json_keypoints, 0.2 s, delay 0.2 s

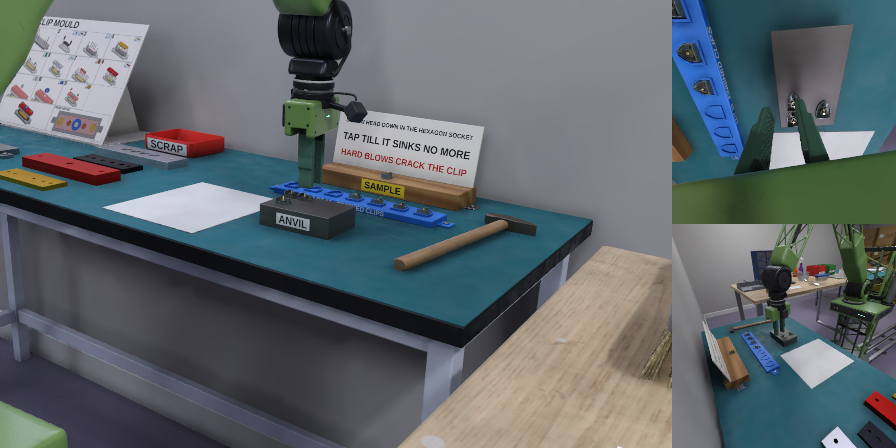R 823 54 55, 0 0 -100, -99 -16 0, 28. Camera -125 -510 338, 84 46 -30, 49 -87 5
{"arm": {"points": [822.7, 54.7, 174.8, 846.2, 58.2, 54.8, 799.2, 50.6, 54.8]}}

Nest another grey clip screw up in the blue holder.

{"arm": {"points": [809.3, 57.0, 166.3, 833.4, 56.0, 46.4, 785.8, 57.3, 46.3]}}
